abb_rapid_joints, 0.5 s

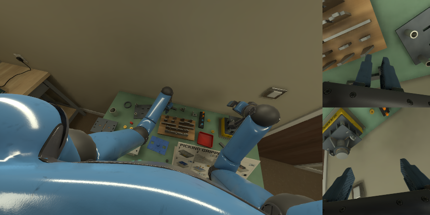R joints 10 10 140 0 -112 16, 500 -290 384, 61 -10 -79, 38 91 18, 94. L joints -13 22 76 0 -99 -16, 550 109 113, -3 1 -100, 48 87 0, 21. Torso joints 841. Base. Camera 97 18 902, 51 14 -85, 27 -96 0
T_ROB_R: MoveAbsJ [10.1,9.9,140.2,0.2,-112.1,16.4], vmax, fine, tool0;
T_ROB_R: g_MoveTo 94.0;
T_ROB_L: MoveAbsJ [-12.9,21.6,76.0,-0.2,-99.2,-16.1], vmax, fine, tool0;
T_ROB_L: g_MoveTo 21.0;
Set_torso [840.5];
Set_base [0.0,0.0,0.0];

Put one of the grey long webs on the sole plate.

T_ROB_L: MoveAbsJ [-23.9,16.3,85.2,0.1,-102.5,-41.3], vmax, fine, tool0;
Set_base [-0.2,0.2,0.0];
